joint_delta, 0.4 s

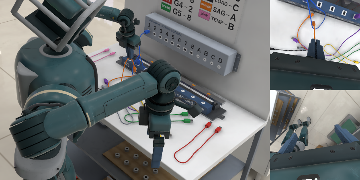R joints 7 123 20 109 -49 102 -153, 311 -366 412, 0 0 -100, 0 -100 0, 110. L joints 72 108 -74 124 -98 79 62, 305 501 179, 17 16 -97, 70 -72 0, 2. Torso joints 487. Base. Camera 171 -1109 1090, 9 82 -56, 100 -5 8

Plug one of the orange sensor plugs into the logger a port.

R501499500500500500500500 L487430511493497470345498 B500500500
